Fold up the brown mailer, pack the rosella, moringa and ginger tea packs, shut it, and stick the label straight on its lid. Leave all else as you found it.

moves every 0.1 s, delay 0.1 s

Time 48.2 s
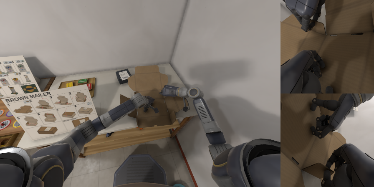C550 R547641364496570571400493501000t517536606i519551609m506545563r490542556l478541551e589624258 L517658340500600500441500419030t513484607i516421608m506456574r490460566l479461559e432620284

Rt500491502i499512500m500499504r500499502l500499502 Lt504506501
Rt500485501i498519499m500500504r500499506l501498505
Rt500485501i498519499m500498507l500499504
Rt500492500m500499507
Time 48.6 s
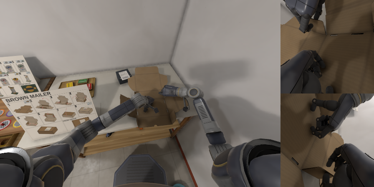C550 R547640364496571571400493501009t516529607i518560609m506545565r490541558l478541552e590624258 L517658341500600500441500419030t514484608i516422608m506456574r490460566l479461559e432620284

Rt500498499r500500502l500500502
Rm500500504r500500502
Rr500500502 Lt504507501
Rr500500502l500500502
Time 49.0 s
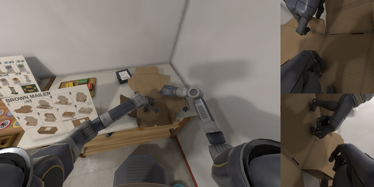C550 R547641364496571571400493501026t516518606i516576608m506543573r490541563l478540557e590624258 L517658341500600500441500419030t514484608i516422608m506456574r490460566l479461559e432620284

R500499499r500500502
R501494494
R502486486l501500501
R503482479501500501500e501503485
R504483475502500501500e498506479 Lt504506500
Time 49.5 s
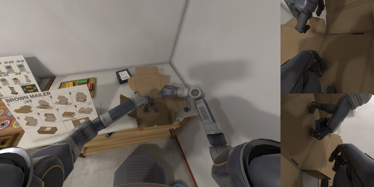C550 R548638361496571571400493501026t516518606i516576608m506543574r490541566l478539559e590624256 L517658341500600500441500419030t515484608i516422608m506456574r490460566l479461559e432620284

R506488468505499502500e486513469
R509493460508497503500
R509496457509497504500
R508497460509497504500e435520470
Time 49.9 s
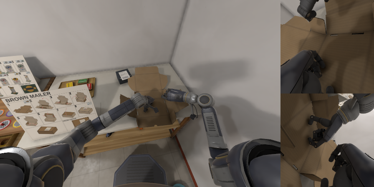C550 R550632349494566575400491500026t516518606i516576608m506543574r490541566l479539559e582630242 L517658341500600500441500419030t515484607i516422608m506456574r490460566l479461559e432620284

R508499463509498503500e417516490
R508503465507498502500e410507509 Lt505507500
R506507466506498501500e424497517
R505511467505499501500e446493512
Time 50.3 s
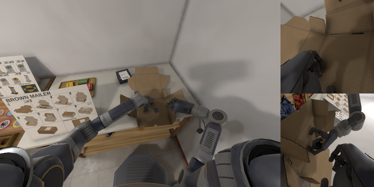C550 R554631333488554583401486495026t516518606i516576608m506543574r490541566l479539559e547637237 L517658341500600500441500419030t515484607i516422608m506456574r490460566l479461559e432620284

R504514468504499501500e464493504
R503510478e482495500
R501505491e495498499 Lt504507499
R500502498e501501499
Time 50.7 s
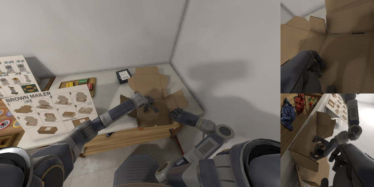C550 R556635319486546587401485492026t516518606i516576608m506543574r490541566l479539559e529634241 L517658341500600500441500419030t516484607i516422608m506456574r490460566l479461559e433620284

hold
hold
hold
R500500499
R500500498
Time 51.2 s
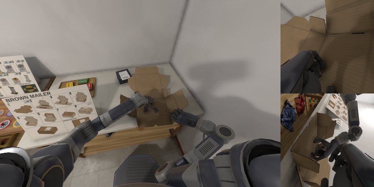C550 R556635318486547587401485492026t516518606i516576608m506543574r490541566l479539559e529634241 L517658341500600500441500419030t516484607i516422608m506456574r490460566l479461559e432620284

hold
hold
R499507498501502500500i500498499e492497498
R498515496501504501500t501504500i501495499e484494496 Lt504506499
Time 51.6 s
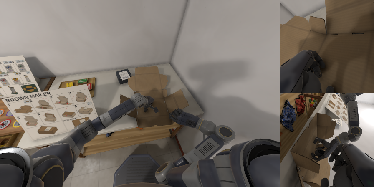C550 R556635318486547587401485492026t516518606i516576608m506543574r490541566l479539559e529634241 L517658341500600500441500419030t516484607i516422608m506456574r490460566l479461559e432620284

R497518495500505501500e483494494
R497517495500504500500i500495500e486495494
R498511496t500502500i500496500e492497496
R500503498499501500500i500496500
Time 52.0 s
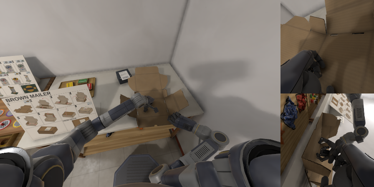C550 R555643316491546588401485498020t517522606i517570607m506543574r490541566l479539559e522631238 L517658341500600500441500419030t516484607i516422608m506456574r490460566l479461559e433620284

Rt500497500i501496500
R500500500500500500500t500496500i501496500 Li500499500
R500500500i501496500
Ri500496500
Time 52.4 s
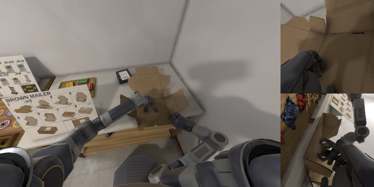C550 R555644316492547588401485499019t517520606i518565607m506543574r490541566l479539559e522631238 L517658341500600500441500419030t516484607i516422607m506456574r490460566l479461559e432620284

Ri500496500
Ri500496500 Lt504507499
Ri500496500
Ri500496500
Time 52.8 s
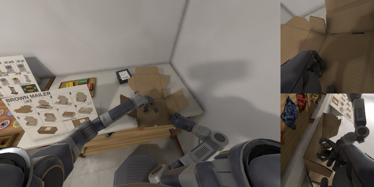C550 R555643316492547588401485499018t517519606i518560607m506543574r490541566l479539559e522631238 L517658341500600500441500419030t516484607i516421607m506456574r490460566l479461559e432620284

Ri501496500
R500499500499500500500i501495500
R499497504492501499500i501495500
R498495509485501497500i500495500e523507490 Li500500501
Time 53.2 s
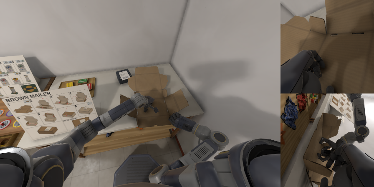C550 R555643316492549587401484499015t517519606i519555608m506543574r490541566l479539559e522631238 L517658341500600500441500419030t516484607i516421607m506456574r490460566l479461559e432620284

R498494511483501497500t500504500i500498499e532510491
R498493511483501497500t501512497i502492494m500500498r500500498l500500498
R498494510482501497500t500505500i500499500m500501500r500499500l500499500
R497496511482501497500t501504501
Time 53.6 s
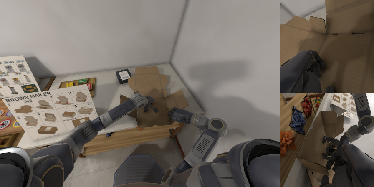C550 R554641320496570571401490504004t517527605i520548604m506543573r490541565l479539558e535635235 L517658341500600500441500419031t516484607i516422608m506456574r490460566l479461559e432620284

R497497512483502497500t500504501r500500501l500500501
R497498511483502497500m500500501
R497499511482501498500t500505500e560494520 Lt505507499
R497499512482501497500t500505500
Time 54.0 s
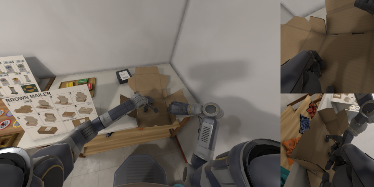C550 R553641325501587550400496508001t517531606i519551607m506544574r490540566l478539559e558637239 L517658341500600500441501419031t516485607i516422608m506456574r490460566l479461559e432620284

R497500513482501497500t500505500
R495502514483501497500t500505500 Li499500500
R495504517485501496500t500505500
R494506519487501496500t500505500
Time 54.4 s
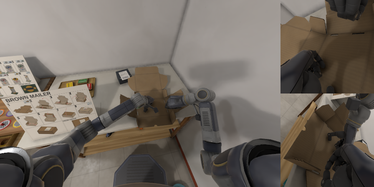C550 R552642330506597524400504509000t517537607i519551608m506544574r490540566l478539559e580630252 L517658341500600500441500419031t516485607i516422608m506456574r490460566l479461559e432620284

R494509519493501496500t500505500
R494512517t501504498i501496498
R496514514501500498500t501502498i501497498m500500497r500500497l500500498 Li500499500
R498515511501500497500l501500497 L499507495
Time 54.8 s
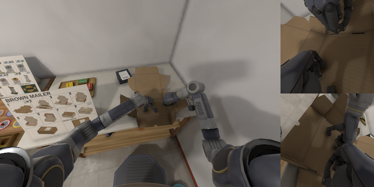C551 R550646337510598515401509509000t517540607i519552608m506544574r490540566l478539559e585625264 L517658341500600500441500419031t516485607i516422608m506456574r490460566l479461559e432620284

R498515506m500500497r500500497 L498496496499503500500
R499514502i500498499m500500497r500501498l500501498 L496481498500506500500
R499508500m500500497r500501498 L494463502501508499500t500502498e490486513
Rl500501499 L493453503501511499500t497497499e490479519
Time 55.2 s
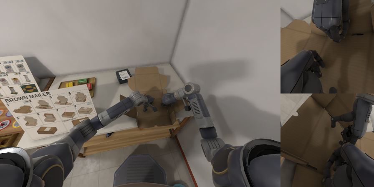C551 R550653340513598515401512510000t518539606i520551607m507544570r490540562l479539556e583625264 L516655340499600499437499422035t520489608i516421608m506456574r490460566l479461559e431619285

Rt500502499 L491453505501512500500t496496499
L488458507500513501500t497497499
R500500499 L482470511501515502500
L475483515502516502500
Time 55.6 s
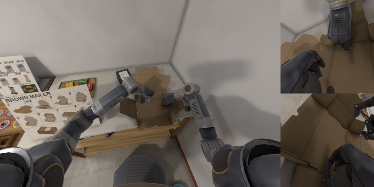C551 R550654341513598515401511510000t518539606i519551607m507544568r490541561l479540555e583625264 L511634343499600501423500437031t516485607i516421608m506456574r490460566l479461559e427610293

Ri500499499 L472493517502516503500
L471498518503516504500
L470499517503516504500
L471501516502515503500
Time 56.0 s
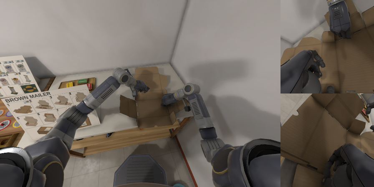C551 R550654340513598515401511510000t517539606i519551607m507544568r490541561l479540555e583625264 L499631352495600505410497457031t516485607i516421608m506456574r490460566l479461559e421605294

Rt500501499 L477508514502512503500
L485514509502509502500e496498500
L492510504
hold
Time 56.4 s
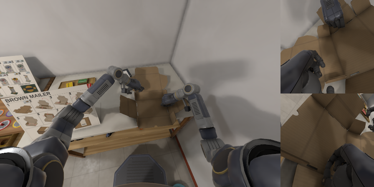C551 R550654340513598515401511510000t517539606i519551607m507544568r490541561l479540555e583625264 L490635357492599509404495473031t516485607i516421608m506456574r490460566l479461559e418603295

hold
L500500498
R500497498 L501499497
R500485497t500496501i500505501m500500501r500500501l500499501 L504492488500497500500
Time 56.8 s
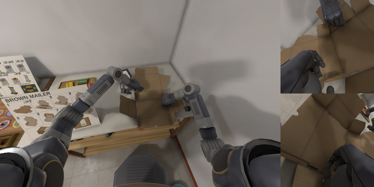C551 R550653340513598515401511510000t517539606i519551607m507544568r490541561l479540555e583625264 L490635357492599509404495473031t516485607i516421608m506456574r490460566l479461559e417603294

R500471495t499489501i498517501m500500502r500500502l500499503e509493506 L508486479500494500500
R501464491504500501500t499482501i497523500r499500503l501498503e508495501 L513488480499489498500
R503466489509500502500t499483500i497518500m500500505l501499503e504500492 L517493485498485497500
R503475489513499504500t500489501r500500502l500500502 L520495487498483497500
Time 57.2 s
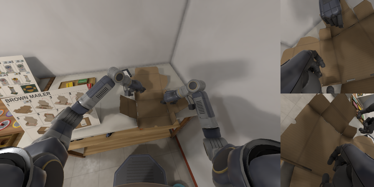C551 R550641338512597520401510510017t517525607i517570608m507544570r490541564l479539558e586624264 L495631350493600507408497461031t516485607i516421608m506456574r490460566l479461559e417604293

R503484489516498505500t500496499 L520496488498483497500
R503490489517498504500r500499501 L520497488498483497500
R503493489517498504500r500499501 L520499488499483497500
R503495490517498504500 L522505488499483497500
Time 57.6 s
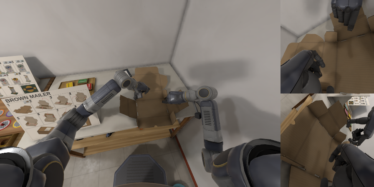C551 R551634334505590543400502509026t516519606i516575608m507544574r490540565l478539560e581629254 L504629345496600503421499438031t516485607i516421608m506456574r490460566l479461559e421607293

R503496490517498504500 L523514488498483497500
R503497490517498504500 L522527490499488498500e515512495
R504498489517498505500 L520540492499494499500e512514491
R504499488517499504500 L516544494500497499500e510515489
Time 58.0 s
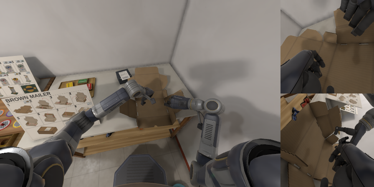C551 R552632331498576565400493505026t516519606i516576608m507544574r490540566l478539560e565635241 L513638341499600500435500424031t516485607i516421608m506456574r490460566l479461559e428612292

R503500486517499504500 L512542496
R503502481517498504500 L507534497
R504505476517498503500 L502526498
R504509471513499502500 L500520499500500500500
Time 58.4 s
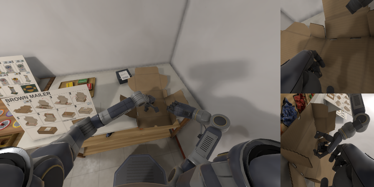C551 R554632325492556583401486500026t516519606i516576608m507544574r490540566l478539560e541636236 L518655339500600500437500422031t516485607i516421608m506456574r490460566l479461559e431617287

R503512469507499501500e467490497 L499515500
R502509479503499500500e486494495 L499510499
Li500501500
hold
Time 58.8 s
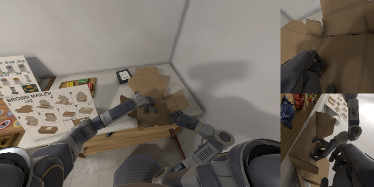C550 R555635316491546588401484498026t516519606i516576608m507544574r490540566l478539560e526632236 L519659340500600500437500422030t515484607i516421607m506456574r490460566l479461559e432619286

hold
hold
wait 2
R501500501 Lt501501501
Li500501501
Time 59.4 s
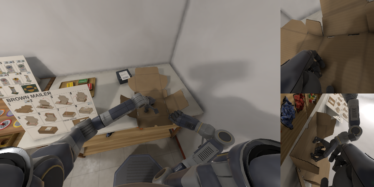C550 R555636316491547588401485498026t516519606i516576608m507544574r490540566l478539560e526632236 L519659340500600500437500422030t515484607i516421607m506456574r490460566l479461559e432619286

hold
Li500501501
hold
R500505501t501504500i501495500
R500513502
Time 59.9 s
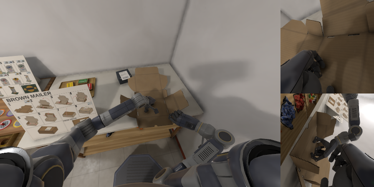C550 R556636316491547588401485498026t516519606i516575608m507544574r490540566l478539560e526632236 L519658340500600500437500423030t516485607i516422608m506456574r490460566l479461559e432619286

R500518502t500504500i501495500
R501519503i501495500
R501515502i501495500
Rt500503500i500495500
